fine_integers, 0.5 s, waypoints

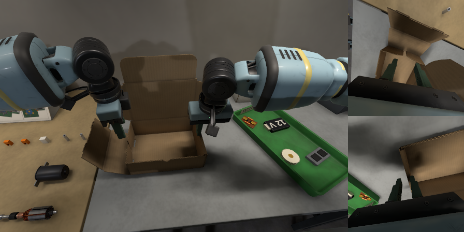R 481 -130 102, 10 0 -99, 0 100 0, 22. L 484 122 144, 2 -1 -100, 99 15 1, 46. Base. Head -5 46. Camera 178 -7 497, 69 -6 -72, -9 -100 0
48139,-12999,10178,-3,30400,-26,2200,48447,12218,14423,20304,23698,15,4561,0,0,0,-875,8039

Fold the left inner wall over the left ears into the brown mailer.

48419,-13237,8931,2,31356,104,2200,48054,17955,16504,8363,29838,-1568,2759,2,4,-1,-871,8039
